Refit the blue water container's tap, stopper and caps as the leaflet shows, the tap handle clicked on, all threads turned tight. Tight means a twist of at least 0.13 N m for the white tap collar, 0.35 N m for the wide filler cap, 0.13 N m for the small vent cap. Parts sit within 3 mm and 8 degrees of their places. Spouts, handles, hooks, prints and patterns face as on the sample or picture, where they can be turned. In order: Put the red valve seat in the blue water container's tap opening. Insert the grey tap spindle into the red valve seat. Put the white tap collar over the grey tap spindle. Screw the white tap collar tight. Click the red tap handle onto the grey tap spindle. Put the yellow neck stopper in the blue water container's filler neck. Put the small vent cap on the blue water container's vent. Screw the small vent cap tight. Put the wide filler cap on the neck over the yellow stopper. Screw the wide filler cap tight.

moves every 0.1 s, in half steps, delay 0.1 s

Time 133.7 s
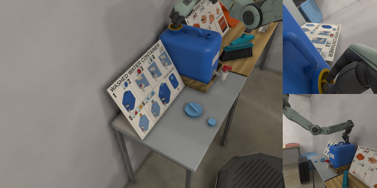C546 R530661527460589522439492421000t519544648i522565651m508554576r487552568e604621465

hold
R498528502
R498518502
R498508500
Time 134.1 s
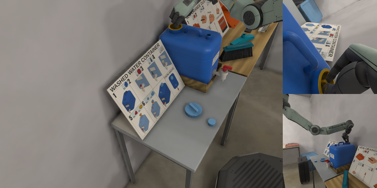C546 R530661527460589522439492421000t518544648i522565650m508554576r487552568e604621465

R498500500
R498496500
R500492500
hold
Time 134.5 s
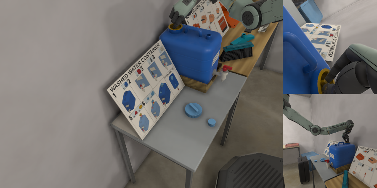C546 R530660527461589522439492421000t519544648i522565650m508554576r487552568e604621465

hold
hold
hold
R498502500
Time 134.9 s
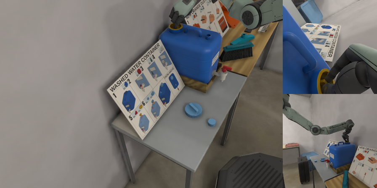C546 R530660527461589522439492421000t519543648i523565650m508554576r487552568e604621465

R500508500t501510497i502489496
Rt500503499i500496499
Rt501500500i499500500
Rt501499500i500501500
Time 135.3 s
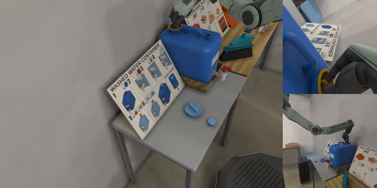C546 R530660527461589522439492421000t519543648i523566651m508554576r487552568e604621465

R500504500t501499500
Rt501498500i501500499
Rt501496500i500502499
Rt501492500i499508499m500499503r500499503
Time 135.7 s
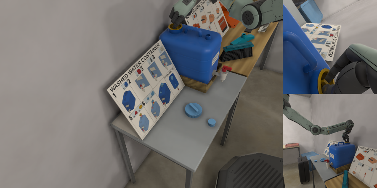C546 R530660527461589522439492421000t518542648i523567650m508554576r487552568e604621465

Rt501491501i498509500m500498505r500499506
Rt502491501i499506500m500499509r500499506
Rt502493501i499501500r500499506
Rt502500501m499500508r500498507
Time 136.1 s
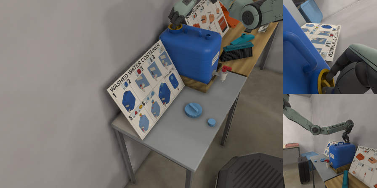C546 R530660527461589522439493421007t518536648i521574649m508552584r487550574e604621465

R500502500t501506499i500496499m500500503r500499503
R500490500t502512497i501490497m500500498r500500498
R500476498t502513497i502489497m500500497
R499458484502504500500t501502499i500499499r500500499
